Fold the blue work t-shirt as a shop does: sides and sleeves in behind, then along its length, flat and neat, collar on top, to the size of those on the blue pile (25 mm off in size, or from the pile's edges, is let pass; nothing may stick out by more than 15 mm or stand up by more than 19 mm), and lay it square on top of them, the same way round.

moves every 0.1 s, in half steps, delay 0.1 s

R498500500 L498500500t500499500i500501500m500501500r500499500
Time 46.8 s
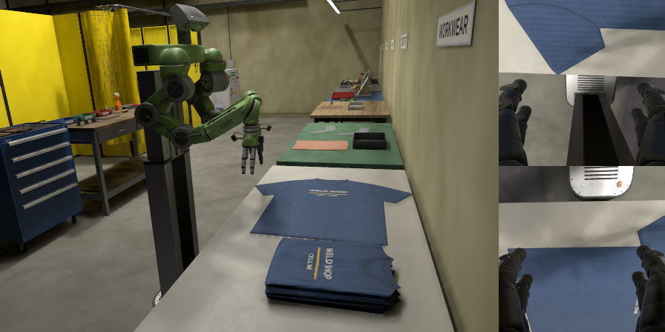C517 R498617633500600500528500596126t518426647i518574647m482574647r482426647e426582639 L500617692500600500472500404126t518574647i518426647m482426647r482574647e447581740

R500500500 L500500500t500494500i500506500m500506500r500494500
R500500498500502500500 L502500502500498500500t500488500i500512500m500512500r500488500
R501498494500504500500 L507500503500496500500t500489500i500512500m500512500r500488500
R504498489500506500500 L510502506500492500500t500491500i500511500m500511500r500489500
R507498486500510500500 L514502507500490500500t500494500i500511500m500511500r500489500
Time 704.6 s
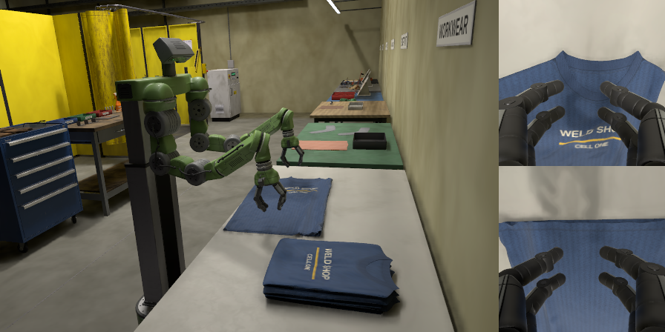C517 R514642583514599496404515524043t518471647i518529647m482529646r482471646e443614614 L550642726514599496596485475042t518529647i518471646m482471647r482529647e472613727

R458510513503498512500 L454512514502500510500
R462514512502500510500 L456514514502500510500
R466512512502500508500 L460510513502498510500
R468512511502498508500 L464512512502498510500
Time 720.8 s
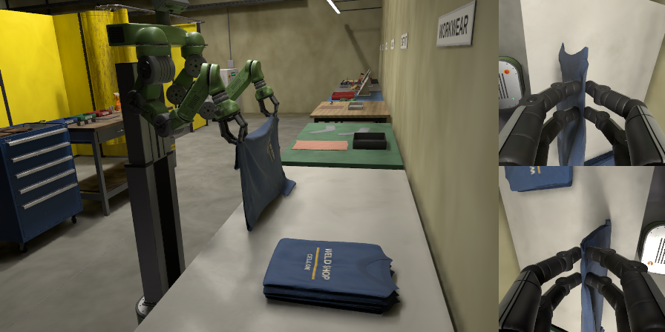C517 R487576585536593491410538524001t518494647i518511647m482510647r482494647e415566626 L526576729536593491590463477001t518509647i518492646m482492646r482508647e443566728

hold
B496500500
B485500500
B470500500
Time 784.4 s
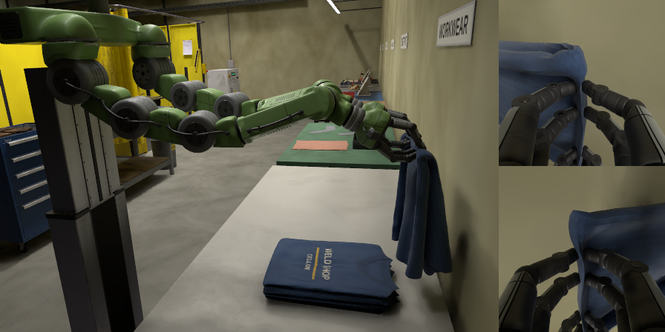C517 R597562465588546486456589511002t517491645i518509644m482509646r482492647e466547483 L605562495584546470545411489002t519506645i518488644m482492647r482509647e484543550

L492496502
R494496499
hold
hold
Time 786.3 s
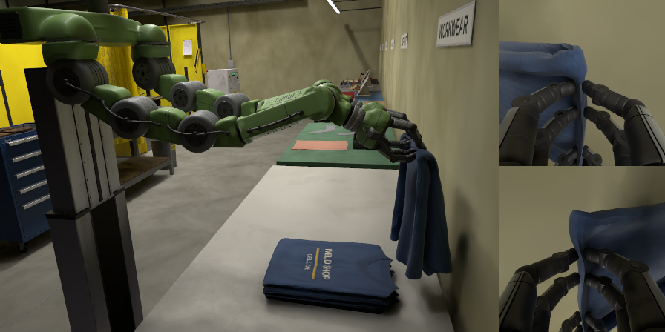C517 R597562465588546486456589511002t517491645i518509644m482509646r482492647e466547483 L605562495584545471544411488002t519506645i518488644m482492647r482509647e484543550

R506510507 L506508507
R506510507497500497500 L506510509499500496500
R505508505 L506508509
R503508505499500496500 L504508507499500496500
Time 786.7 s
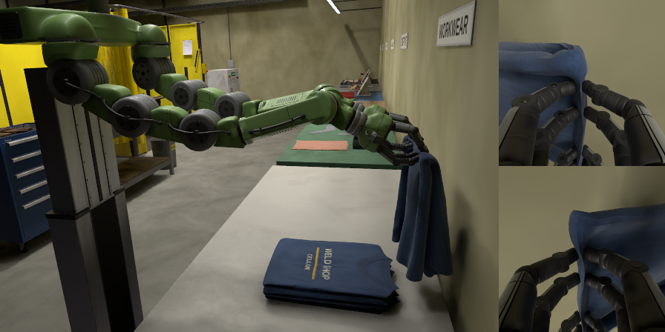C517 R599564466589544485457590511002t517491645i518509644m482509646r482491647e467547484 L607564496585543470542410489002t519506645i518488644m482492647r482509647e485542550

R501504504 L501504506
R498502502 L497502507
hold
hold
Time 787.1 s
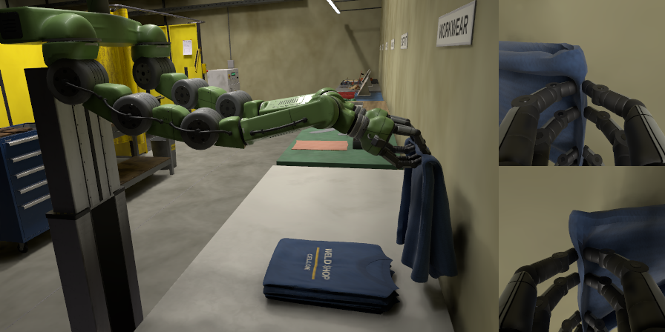C517 R601566467589542485459591510002t517491645i518509644m482509646r482491647e467546484 L609566496586542470541409489002t519506645i518488644m482492647r482509647e485542551

L495496503
R494498501
hold
R494508501e504502499 L495506503e504502499
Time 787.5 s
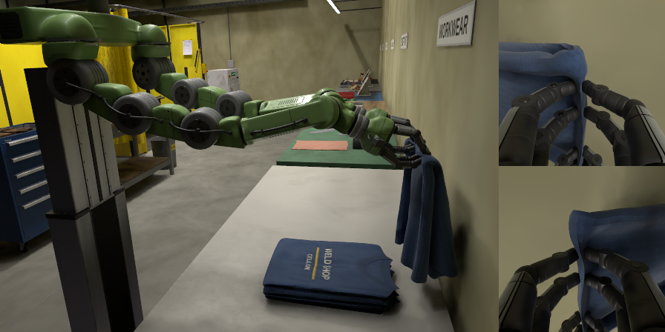C517 R601566467589542485459591510002t517491645i518509644m482509646r482491647e467546484 L609566497586542470541409489002t519506645i518488644m482492647r482509647e485542551

R494524501e504520499 L495524503e504518499
R496540501e504534499 L495540503e504534499
R498542500e504538499 L497544503e504538499
R496542501e504540499 L497542503e504538499
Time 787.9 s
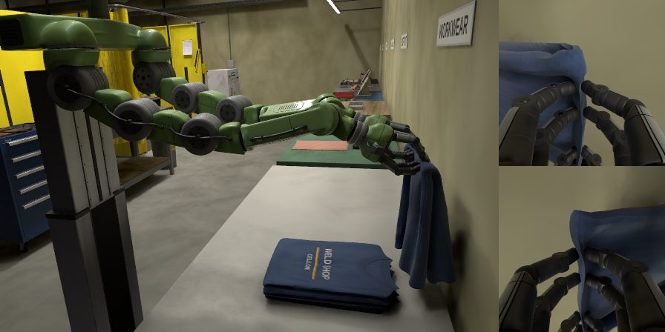C517 R601571467589542485459591510002t517491645i518509644m482509646r482491647e468551484 L608571497586542470541409489002t519506645i518488644m482492647r482509647e485547551

R494532501e502530500 L495532503e502530502
R494514501 L493512504e502512500
Le502494500
R492496502
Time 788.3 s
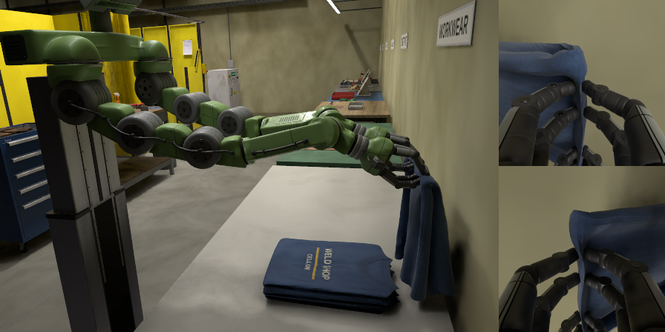C517 R601579467589543485459590510002t517491645i518509644m482509646r482491647e468558484 L609578496586542470541409489002t519506645i518488644m482492647r482509647e485554551

hold
L495500503
hold
hold
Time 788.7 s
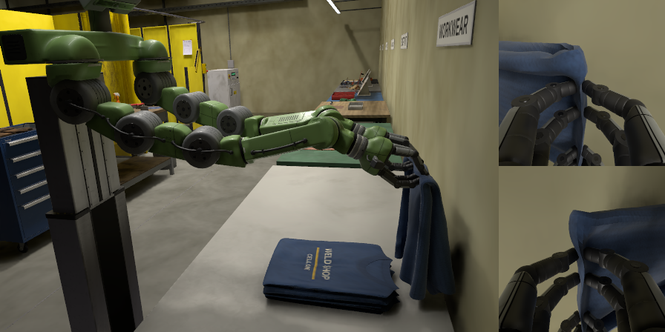C517 R601578467589542485459591510002t517491645i518509644m482509646r482491647e468558484 L609578497586542470541409489002t519506645i518488644m482492647r482509647e485554551

hold
hold
hold
hold
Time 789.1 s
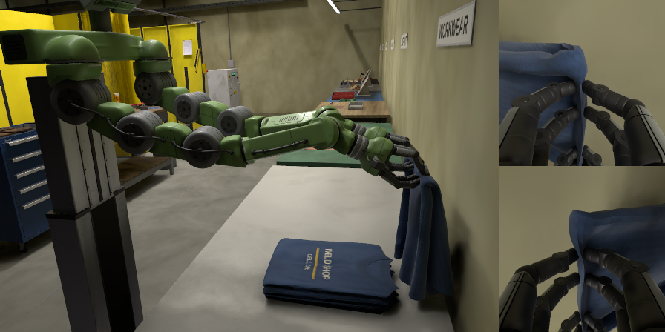C517 R601578467589542485459590510002t517491645i518509644m482509646r482491647e468558484 L609578496586542470541409489002t519506645i518488644m482492647r482509647e485554551

hold
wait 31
R492496500 L493498504
R490496500500502498500 L489498505
R486498501 L484498503
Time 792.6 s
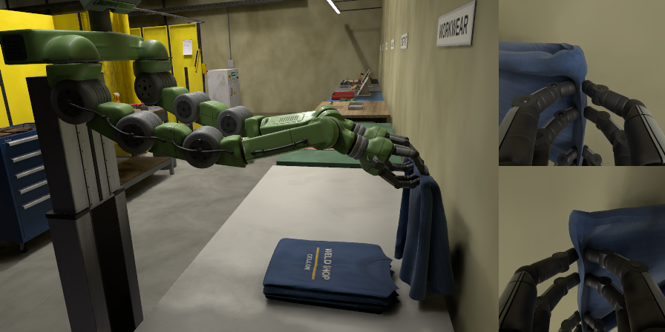C517 R601578467589542485459591510002t517491645i518509644m482509646r482491647e467558484 L609578497586542470541409489002t519506645i518488644m482492647r482509647e485554551

R482498502 L482500504
R478500501 L478500503
R475502499502500500500 L476502501500500500500
R473504498 L471504500
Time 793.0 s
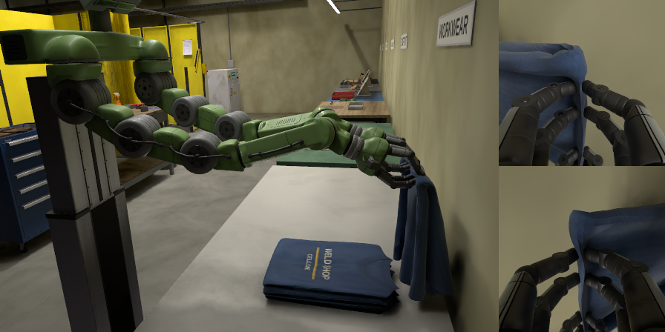C517 R598579467589542484459591510002t517491645i518509644m482509646r482491647e465562485 L606579497586542470541409489002t519506645i518488644m482492647r482509647e483559551

R472502496500500500500 L471502498
R471504496500500502500 L469506499500500502500
R471504498 L471504500
R471506500 L472506504
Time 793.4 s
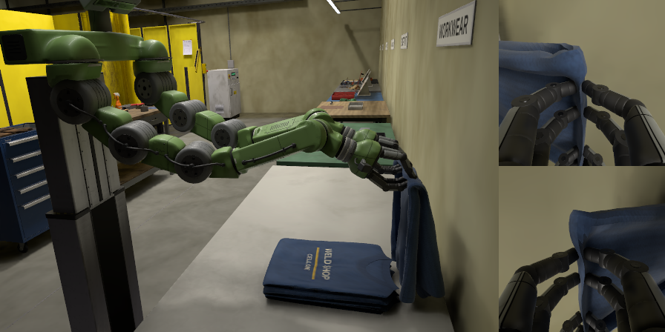C517 R593580466589543485458590511002t517491645i518509644m482509646r482491647e461568484 L600580496585543470542410489002t519506645i518488644m482492647r482509647e479565552

R472508502 L473506506500500500500
R474506504500500502500 L475508506
R477506505 L479508505
R480506504 L482506504500500500500
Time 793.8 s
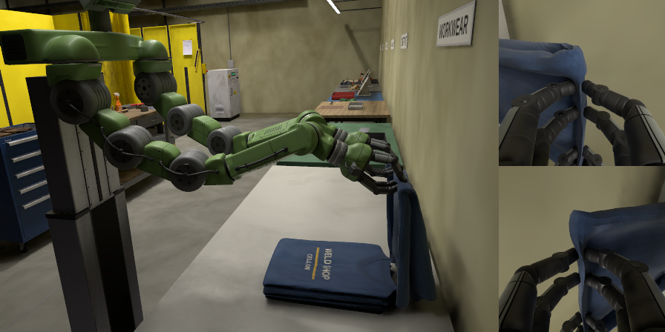C517 R588582466589544485458590511002t517491645i518509644m482509646r482491647e457574484 L595582497585544470542410489002t519506645i518488644m482492647r482509647e476571553

R484506503 L485506505
R488502503 L489502505
R492500502 L491502504
R494500501
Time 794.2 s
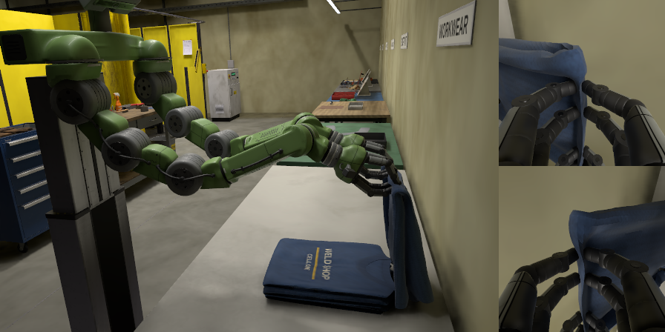C517 R585583467589544485457590511002t517491645i518509644m482509646r482491647e455576485 L593584497585544470543410489002t519506645i518488644m482492647r482509647e474574553

hold
hold
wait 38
R496498501 L496498501
R492500502500498500500 L492498502
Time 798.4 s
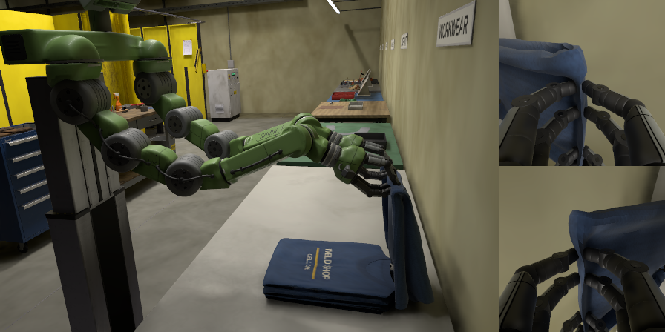C517 R585584467589544485457590511002t517491645i518509644m482509646r482492647e455577485 L592584497585544470543410489002t519506645i518488644m482492647r482509647e473574554

R488504503 L488502503502500502500
R484506503 L485504505
R479508507 L481508506
R475510508 L477512507
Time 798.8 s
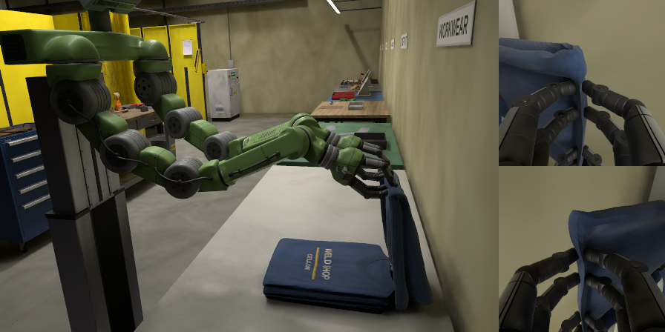C517 R583585468589544486457590511002t517491645i518509644m482509646r482491647e453578485 L590585498584545471544411488002t519506645i518488644m482492647r482509647e472575554

R473512508500502502500 L473514508500500500500
R471516508 L472516510500500502500
R469518509500500502500 L470518511
R467518509 L468520511
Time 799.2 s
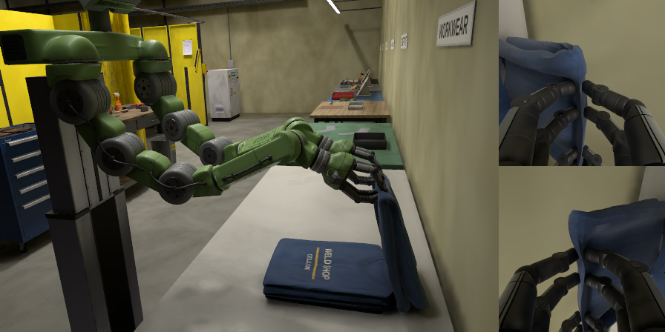C517 R577589469588545486456589512002t517491645i518509644m482509646r482492647e449582486 L585588499584546470545411488002t519506645i518488644m482492647r482509647e469580555

R465522510 L465522510500500500500
R463524510500500502500 L463522510500500502500
R463524510 L463522510
R465524510 L466524512
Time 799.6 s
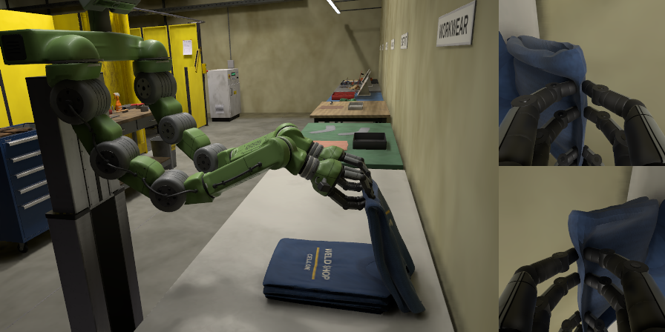C517 R570593471587546486455588512002t517491645i518509644m482509646r482492647e443588487 L578593501583547471545412488002t519506645i518488644m482492647r482509647e463586558

R465524510500500502500 L466526512500500502500
R467522509 L467524509
R469524507 L469522509
R471522506 L471520508
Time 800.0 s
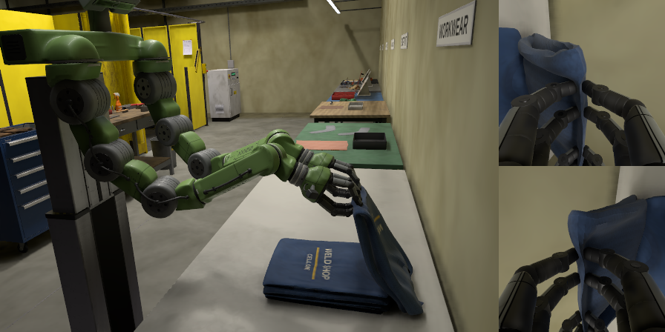C517 R564599473587547486454588512002t517491645i518509644m482509646r482492647e436592488 L571599503583548471547412488002t519506645i518488644m482492647r482509647e457591560

R473518506 L473518508
R477516507500500502500 L477516507
R481514506 L481514506500500502500
R484510503 L485510505
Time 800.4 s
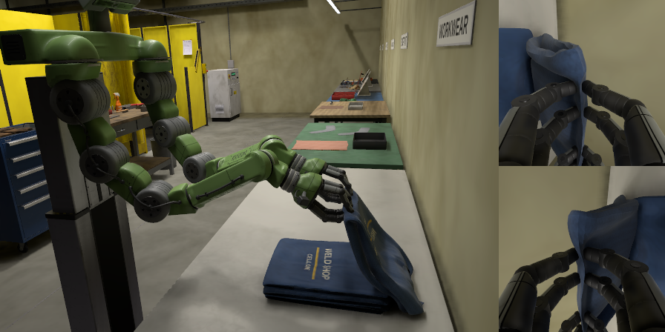C517 R559603474587548486453588512002t517491645i518509644m482509646r482492647e431596489 L566603504583548471547412488002t519506645i518488644m482492647r482509647e452595563

R488508503 L489508505
R492504502 L493504504
hold
R496498501
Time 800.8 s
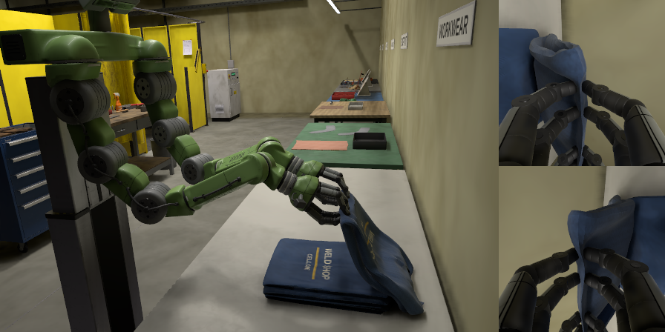C517 R557605475586548486453587512002t517491645i518509644m482509646r482492647e429597489 L564605505582549471547413488002t519506645i518488644m482492647r482509647e451596564

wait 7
R496500501 L496498501
R494500501 L494500501
R491502504 L490504502
R489504505 L489506505502498500500
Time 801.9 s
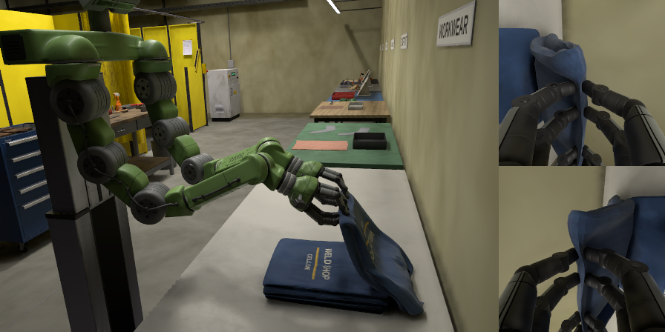C517 R556605475586548486453587512002t517491645i518509644m482509646r482492647e428597489 L564605505582549471547413488002t519506645i518488644m482492647r482509647e450596564

R485510505 L485508505
R481510506500500502500 L481510506500500500500
R477514507 L479514507
R475516508 L477516509
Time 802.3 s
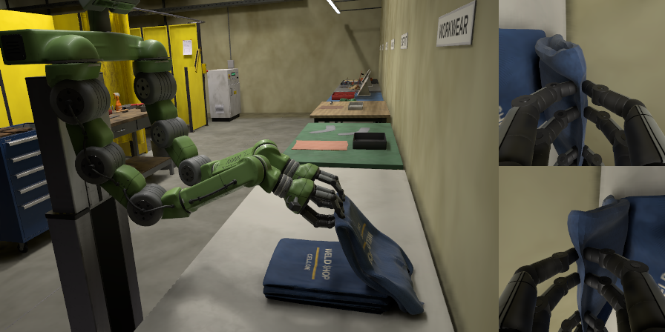C517 R553607476586549486452587512002t517491645i518509644m482509646r482492647e426599489 L561608506582549471548413488002t519506645i518488644m482492647r482509647e448598565

R473518508500502502500 L474518510500500502500
R471520508 L470520511
R469522509 L469522509
R465526510500500502500 L467526509502500502500
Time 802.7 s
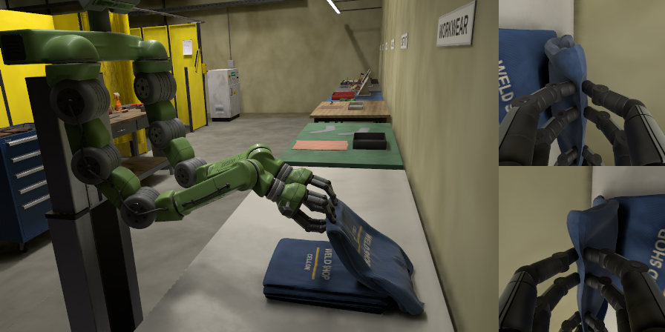C517 R548612478585550486451586512002t517491645i518509644m482509646r482492647e421601490 L555612507582550471549414488002t519506645i518488645m482492647r482509647e444600567

R465526510 L463528510
R463530510 L461528511500500502500
R461532511500500502500 L462532512
R459534511 L462532512
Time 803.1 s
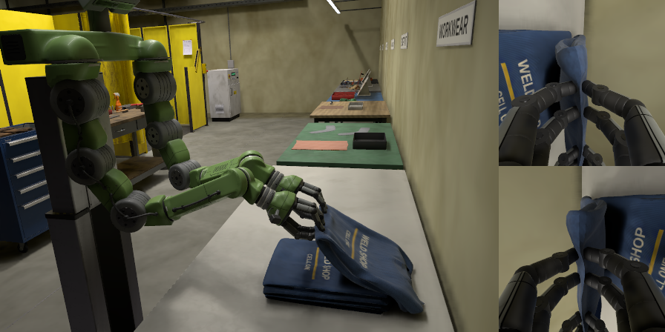C517 R541618480585551486450586513002t517491645i518509644m482509646r482492647e413604491 L548618509581552471550414487002t519506645i518488645m482492647r482509647e437603571

R459534511 L462534512
R459534511502500502500 L461534511500500502500
R461532509 L459534511
R461534509500500502500 L459536511
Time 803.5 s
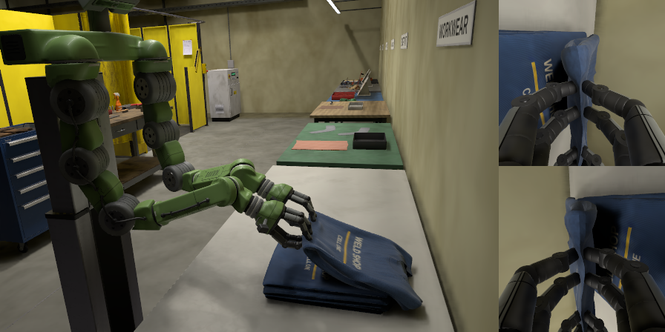C517 R533626482584552487449585513002t517491645i518509644m482509646r482492647e405606492 L540626511580552472551415487002t519506645i518488645m482492647r482509647e430606575

R461534511 L461534511502500502500
R461534511500500502500 L461532511
R463532510501500504500 L463532510501500504500
R463530510 L463530510
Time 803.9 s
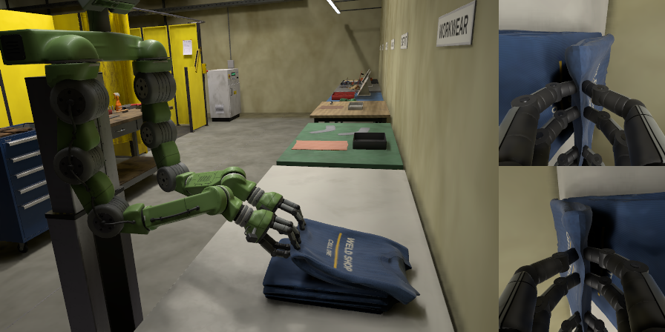C517 R525633484583554487448584513002t517491645i518509644m482509646r482492647e397607492 L532633513580554472552416486002t519506645i518488645m482492647r482509647e424608580

R465528508500500502500 L465528510500500502500
R467530507500500502500 L467530509500500502500
R469526509500500502500 L469526509500500502500
R471524508500500502500 L471524508500500502500
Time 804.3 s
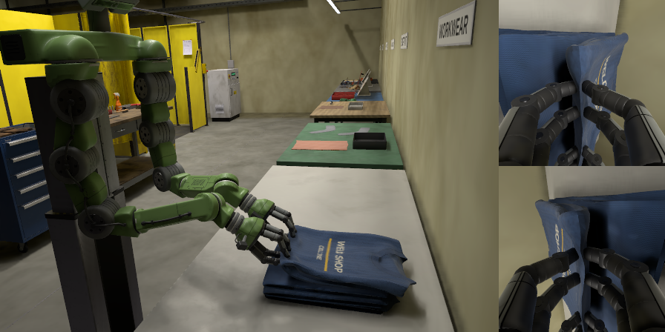C517 R518640486582555487446583514002t517491645i518509644m482509646r482492647e390608492 L525640515578555472554417486002t519506645i518488645m482492647r482509647e419609583

R473520506 L473522508
R475520506502500502500 L475520508500500502500
R479516505 L479516507
R480514504 L483514506
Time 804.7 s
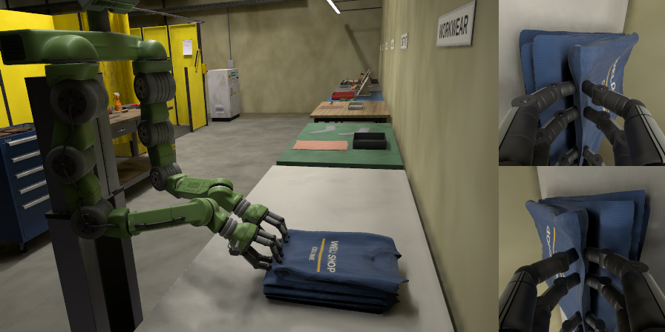C517 R513644487582556487445582514002t517491645i518509644m482509646r482492647e385608492 L520644517578557472555418486002t519506645i518488645m482492647r482509647e416609587

R482512504 L485512505
R486508503 L487510505
R492506502 L491510504
R494504501500500502500 L494508501
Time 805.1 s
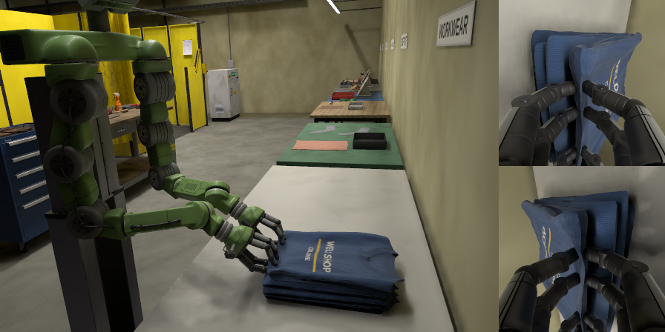C517 R510647488582556488445582514002t517491645i518509644m482509646r482492647e382608491 L518646517578556472555418486002t519506645i518488645m482492647r482509647e414609588

hold
L497504503500500502500
hold
L498502502
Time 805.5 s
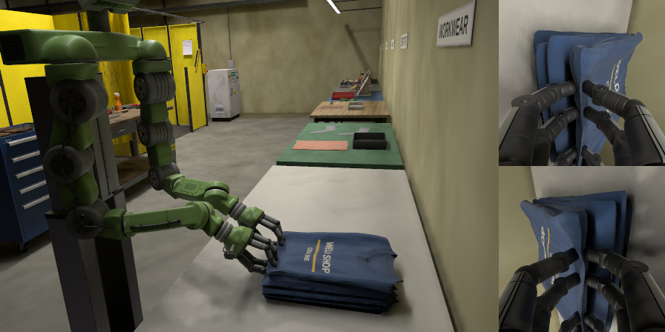C517 R510647488581557488444582514002t517491645i518509644m482509646r482492647e382608491 L517647517577557472555418486002t519506645i518488645m482492647r482509647e413609589

hold
hold
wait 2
R500496500t501520489i500473484m500468481r500533479 L500498500t499480489i500528485m500536477r500465478
R502492500t501511494i500484491m500480489r500521488 L502494500t499491494i500518491m500522486r500478487
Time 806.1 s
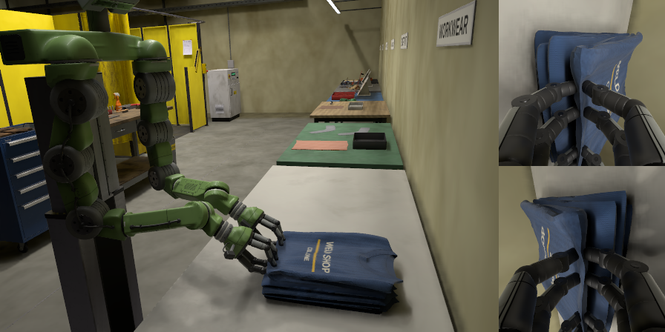C517 R509647488581557488444582514002t517491645i518509644m482509646r482492647e382608491 L517647518577557472555418486002t519506645i518488645m482492647r482509647e413609589

R504490499t501495499i500503499m500501498r500499497 L504492499t499507500i500500499m500499497r500500497
R504490499t501487501i500513502m500513501r500486500 L506490499t499516501i500490502m500486499r500513499
R504490499t501486501i500516502m500515501r500484500 L504490499t499517502i500487503m500484500r500515500
R504490499t500489502i500514503m500515502r500485501 L504490501t500514501i500487502m500484500r500516501
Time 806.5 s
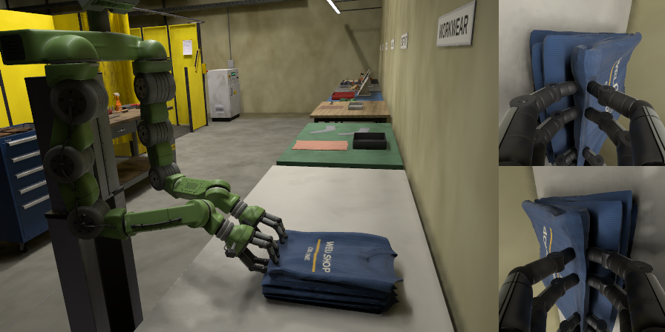C517 R511646487581557488444582514015t518483645i518514645m482515645r482486646e383608491 L518645517577557472556418486015t518516646i518485645m482486646r482514645e414609588

R504490499t500496501i500510502m500506501r500494501 L502490502t500505501m500493501r500507501
R502492500m500501500 L502492500t500499500i500494501m500499500r500501500
R502494500t500501500i500505501r500501500 L502494500t500498500m500502500
Li500500501
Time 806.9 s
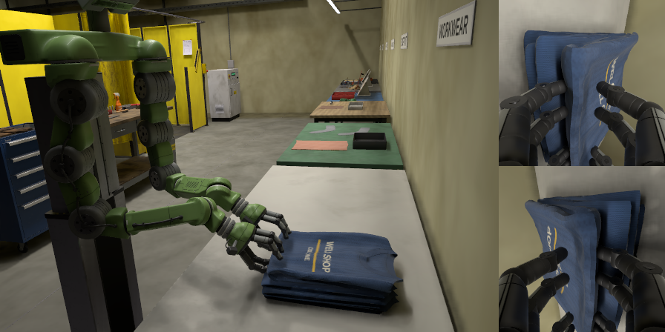C517 R511644487581557488444582514032t519476647i518524647m482524647r482476647e384608491 L519644517577557472556418486033t518524647i518475647m482475647r482524646e415609587

R496498501 L496498501i500501500r500499500
R492498502i500501500 L492498502i500502500
R489498505 L488498503
R483498506 L484498503
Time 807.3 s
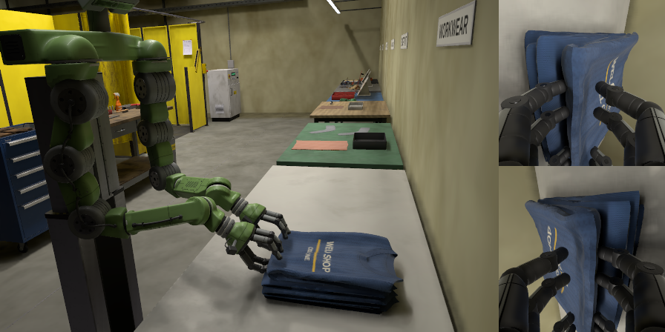C517 R511643487581557488444582514033t519477647i518526647m482524646r482477646e383607491 L518644517577557473556418486031t518523646i518475647m482477646r482523646e414609588

R479500505i500498500 L479498505
R475498506i500497500 L475496508
R473498508 L473498508
R471498508 L473496508
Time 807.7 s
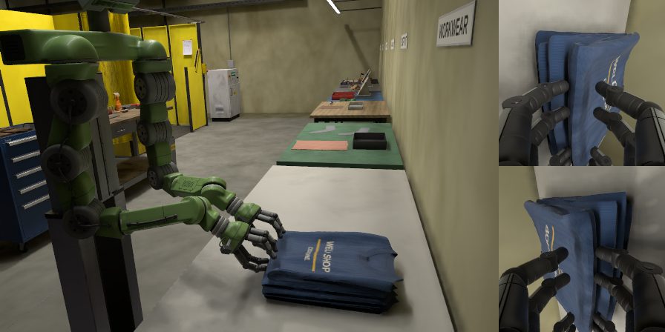C517 R507643488581557488444582514032t519477647i518524647m482524646r482477646e379607491 L514643518577557472556418486031t518523646i518476647m482477646r482523646e412609590

R471496508 L471498508
R469498509 L471496506
R473498508 L471498506
R475500506 L475498506
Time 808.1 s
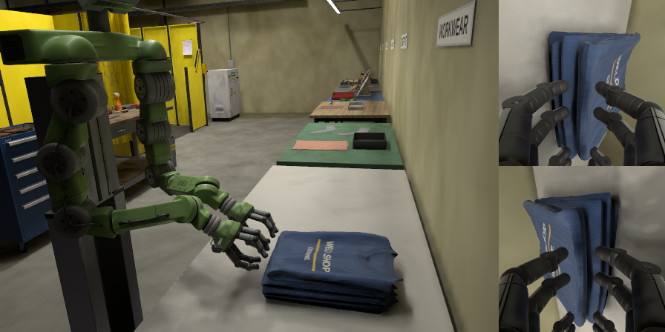C517 R501643490581557488444582514031t519477647i518523647m482524646r482477646e374606490 L508643520577557473556418486031t518523646i518476647m482477646r482523646e409608594

R479498505 L477500507
R481498506 L483500506
R487498505 L486498503
R492500502 L490500502
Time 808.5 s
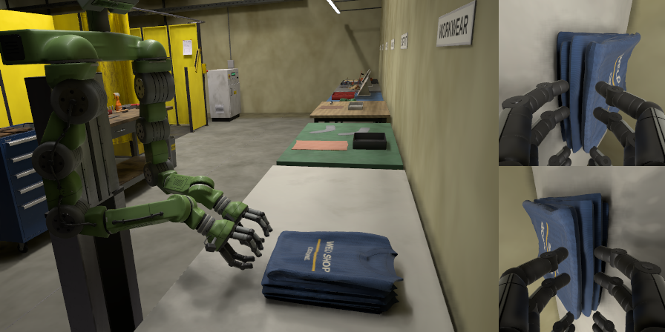C517 R496643491581557488444582514031t519477647i518523647m482524646r482477646e370605489 L504643521577557472555418486031t518523646i518476647m482477646r482523646e407608597

R496500501
hold
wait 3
L500498500
R502500500 L502500500
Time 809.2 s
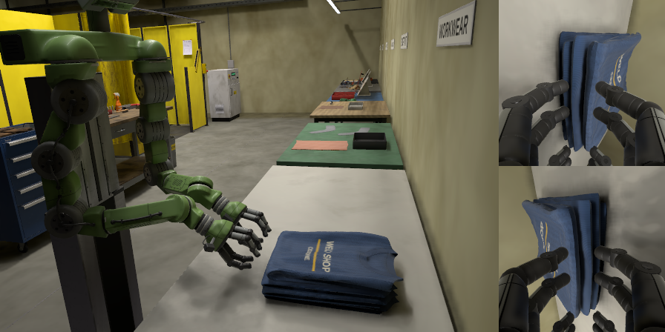C517 R496643491581557488444582514031t519477647i518523647m482524646r482477646e369605489 L503643521577557472556418486031t518523646i518476647m482477646r482523646e406608598

hold
L502500500
hold
hold
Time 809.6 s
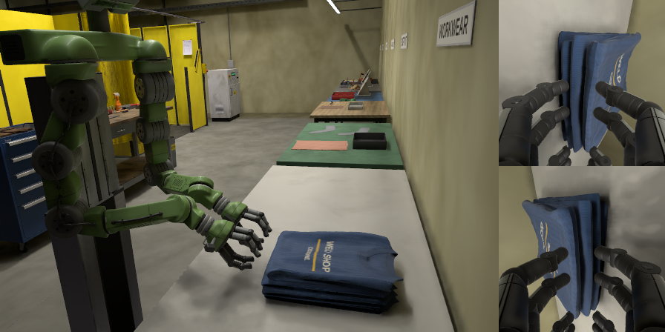C517 R496643491581557488444582514031t519477647i518523647m482524646r482477646e369605489 L504643521577557472555418486031t518523646i518476647m482477646r482523646e406608597

R498496500t500498500i500502500m500502500r500498500 L498498500t500502500i500499499m500498500r500502500
R500492500498502502500t500493500i500507500m500507500r500493500 L498494502500502502500t500508500i500493499m500493500r500508500
R500488498499502504500t500487500i500513500m500513500r500487500 L498486502501502504500t500513500i500488500m500487500r500513500
R500480498501502504500t500484500i500517500m500516500r500483500 L501480504501500506500t500516500i500483500m500483500r500517500
R499474496502500508500t500482500i500519500m500518500r500482500 L503476503501498506500t500517500i500481500m500482500r500518500
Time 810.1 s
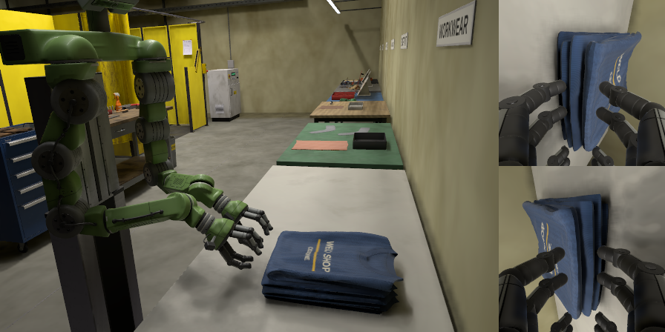C517 R496642491580558487443581514043t519470647i518529647m482529647r482471647e370605489 L504642521576558472556419485043t518530647i518471646m482471647r482529647e406608597

R503468493502500510500t500482500i500519500m500519500r500481500 L503470505502498508500t500518500i500481500m500481500r500519500
R504464491502502510500t500482500i500519500m500519500r500481500 L506464507505498511500t500518500i500481500m500481500r500519500
R506460490501502512500t500481500i500519499m500519500r500481500 L510458506505498513500t500515500i500481500m500481500r500519500
R508454490501500514500t500482500i500519499m500519500r500481500 L511454506505498513500t500517500i500481500m500481500r500519500
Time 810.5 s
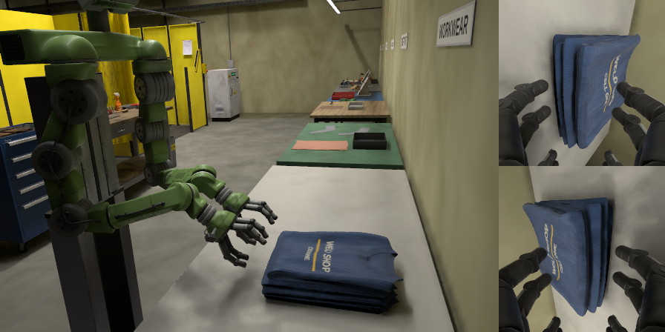C517 R497636490576563487439577516087t519448647i518551647m482551647r482449647e373605490 L505636522573563474561423484087t518552647i518449647m482449647r482551647e408607595

R512450489501500516500t500486500i500517499m500517499r500483499 L513452505505498515500t500514501i500483500m500483500r500517500
R513450487502502518500 L517450504506498517500
R517448486502502520500t500495500m500505500r500495500 L523448503506498517500t500506500
R523446485504502520500t500496499 L529444502508498517500t500505499i500499500m500499500r500501500
